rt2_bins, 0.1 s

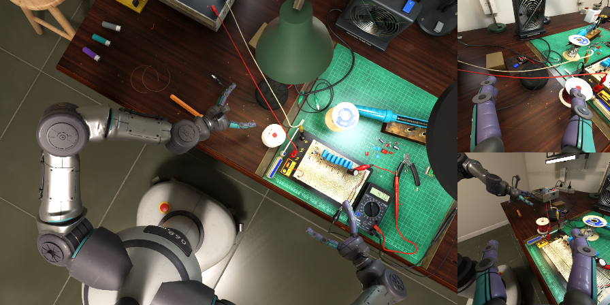R 323 -276 165, 41 87 -26, 90 -44 -6, 83, tips 0 -50 96, 8 49 97, -8 49 97. L 451 7 112, 77 -42 -48, -51 -86 -6, 83, tips 0 50 96, 8 -49 97, -8 -49 97. Camera 305 -35 947, 5 2 -100, 49 -87 1

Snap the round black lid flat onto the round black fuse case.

0 128 128 128 128 128 128 0 128 128 128 128 128 128 128 128 128 128 128 128 128 128 128 0 128 128 128 128 128 128 128 128 128
